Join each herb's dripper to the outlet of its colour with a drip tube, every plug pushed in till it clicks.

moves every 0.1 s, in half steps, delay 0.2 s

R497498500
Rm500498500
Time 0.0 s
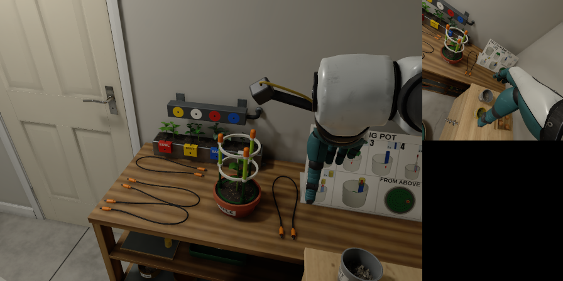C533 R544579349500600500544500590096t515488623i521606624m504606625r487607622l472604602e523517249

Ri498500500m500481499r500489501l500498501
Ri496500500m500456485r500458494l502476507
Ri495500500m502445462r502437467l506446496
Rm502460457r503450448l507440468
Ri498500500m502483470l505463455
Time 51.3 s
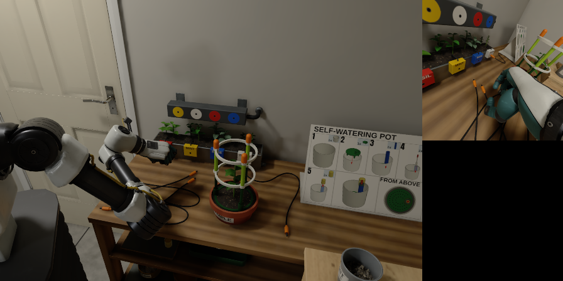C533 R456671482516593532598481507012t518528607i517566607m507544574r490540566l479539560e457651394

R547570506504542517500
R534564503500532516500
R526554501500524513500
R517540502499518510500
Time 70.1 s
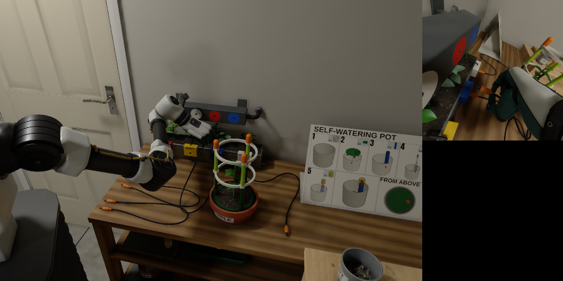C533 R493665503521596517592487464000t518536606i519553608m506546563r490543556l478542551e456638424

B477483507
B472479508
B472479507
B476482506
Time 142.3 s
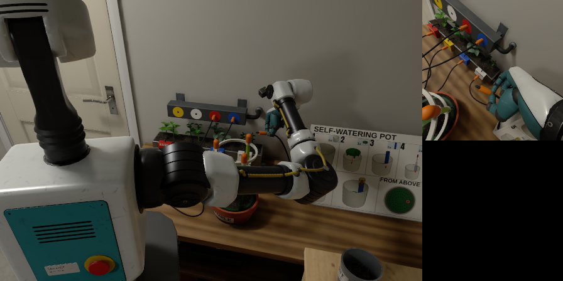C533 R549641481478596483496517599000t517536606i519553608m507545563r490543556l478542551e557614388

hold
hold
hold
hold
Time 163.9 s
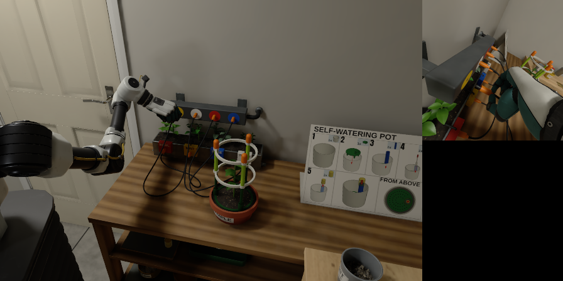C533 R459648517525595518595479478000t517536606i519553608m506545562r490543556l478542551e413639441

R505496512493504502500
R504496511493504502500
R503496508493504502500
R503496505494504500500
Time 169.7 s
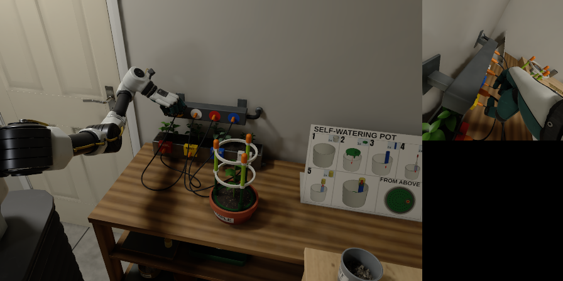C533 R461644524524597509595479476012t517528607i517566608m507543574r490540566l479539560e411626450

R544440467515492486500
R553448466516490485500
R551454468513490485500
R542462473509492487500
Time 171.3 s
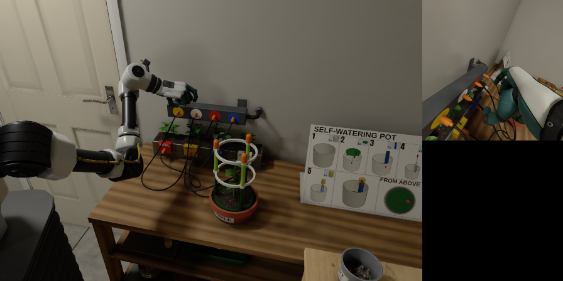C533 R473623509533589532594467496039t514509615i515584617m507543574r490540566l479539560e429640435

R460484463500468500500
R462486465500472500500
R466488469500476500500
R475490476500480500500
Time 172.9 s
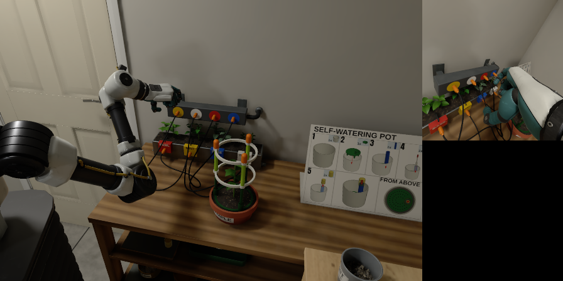C533 R459620498519589542589467530039t515509615i515584617m507543574r490540566l479539560e442646419

done
